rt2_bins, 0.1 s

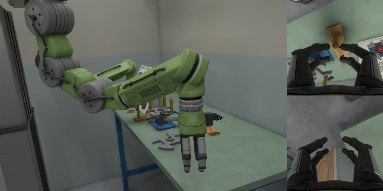R 382 -540 150, 0 0 -100, 41 91 0, 38, tips 18 -27 146, 18 27 147, -18 27 147, -18 -27 147. L 490 211 74, 19 -7 -98, 35 94 0, 23, tips 19 19 130, 18 -20 131, -18 -20 130, -18 20 130. Base. Camera 94 -1032 485, 31 92 -25, 94 -34 -8

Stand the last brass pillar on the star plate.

0 128 128 128 128 128 128 178 128 128 128 128 128 128 128 128 128 128 128 128 128 128 127 128 128 128 225 128 128 128 128 130 128 128 130 128 128 127 128 128 128 128
